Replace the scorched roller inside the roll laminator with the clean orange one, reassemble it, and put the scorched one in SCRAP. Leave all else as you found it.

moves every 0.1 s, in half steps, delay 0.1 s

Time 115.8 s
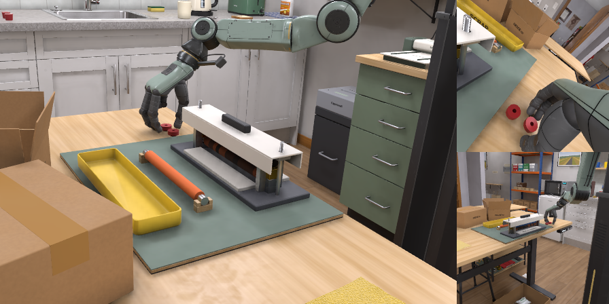C521 R463600558500600500416500446041t519524648i531584649m508585650r487549577e567527556

Rt500502500i499501500r500499502
R502502500t501509499i499498500m500497499r500500499
Rt501516498i499494499m499493498r500500496
Rt502519496i499492498m499491497
R500492500t501515497i499492499m500492498r500500497
R500472500i500494499m500493498r500500497
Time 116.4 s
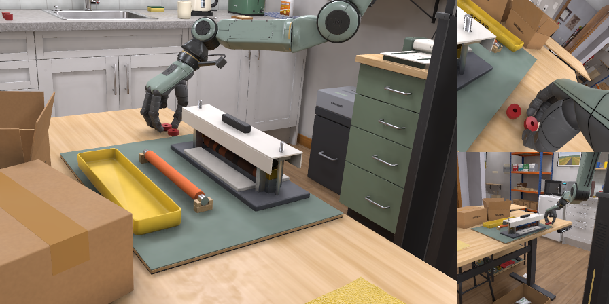C521 R463600558500600500416500446021t521538646i530578648m508579648r487549575e567527556

R504448491t500509498i500494499r500500497
R515428475t500510498m500492498r500500497
R527422458t500508498i499496499m500494499r500501497
R538430444t500504499i500498500m500496500r500501497
R544442433t499502500i500500501m500497500r500501497
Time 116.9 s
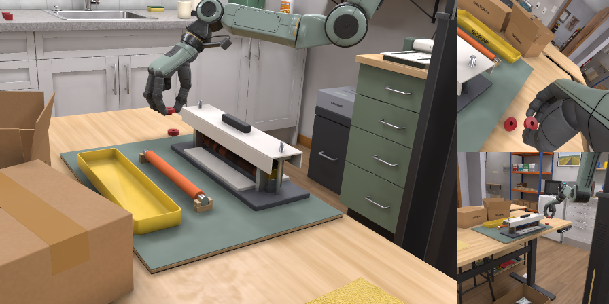C521 R467583551499600500416500446021t521537647i530577649m508578649r487549571e576531551

R547450426t499500500i500501500m500498499r500501498
R550456422t499499500i500501500m500499499r500501500
R550462422t500498500r500500502
R551468420t500499500m500499500r500499503
R553472419r500499504
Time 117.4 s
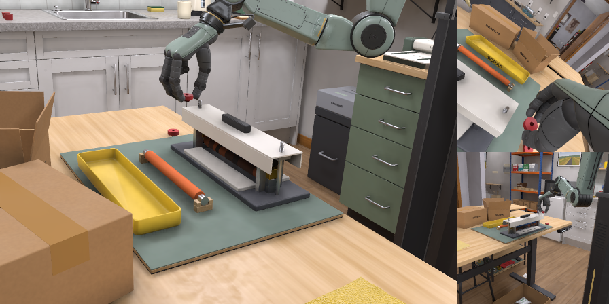C521 R482570528500600500416500446025t520534648i531578649m508578649r487550570e589534545

R553474419m500500501r500499504
R553478419t500499501r500499504
R555482417
R555484417i500502501m500502500r500500502
R553486419r500500502
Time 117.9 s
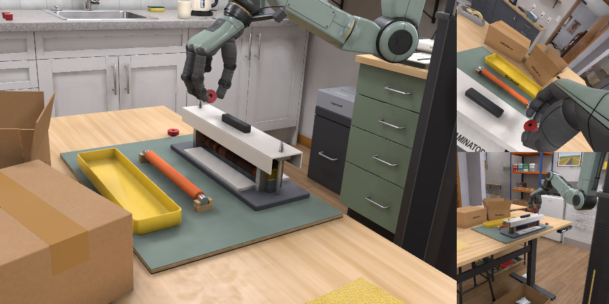C521 R496564508500600500416500446026t520533649i531578649m508578650r487549575e600536543

R550492422t500499500r500500504
R541498437i500501500m500501500
R521502467
hold
hold
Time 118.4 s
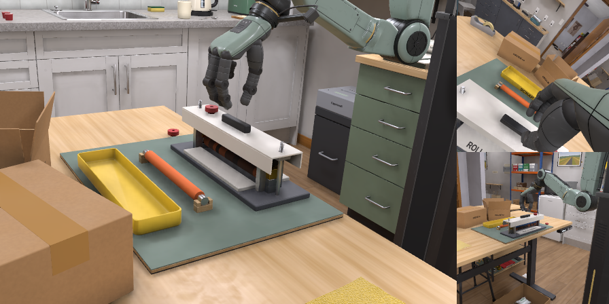C521 R506563492500600500416500446029t520532649i531581650m508581650r487549579e603536543

R503492495500500500500
R508488489
R508500489
R505512495
R500512498
